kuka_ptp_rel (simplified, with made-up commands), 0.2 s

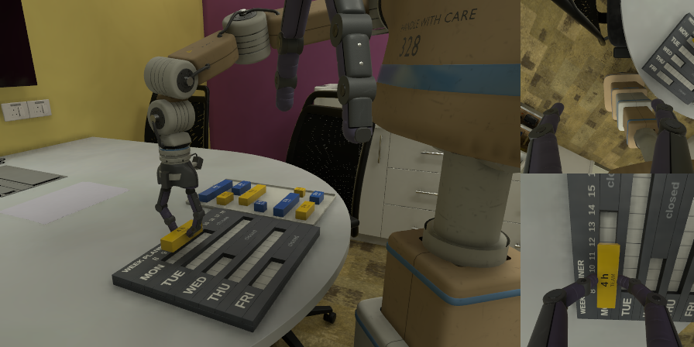R joints 82 14 -111 53 -66 7 -10, 476 -236 72, 0 0 -100, -79 61 0, 24, tips 0 -21 146, 0 20 146. L joints 128 25 -103 107 -84 33 -100, 359 198 369, 0 0 -100, 0 -100 0, 126, tips 0 75 146, 0 -74 147. Torso joints 545. Base. Camera 454 455 399, -20 -93 -30, -98 21 -1

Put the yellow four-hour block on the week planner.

R: PTP_REL {A1 -0.35, A2 -0.52, A3 -0.34, A4 -1.18, A5 0.36, A6 0.37, A7 -0.46}
R: GRIP(9.2)
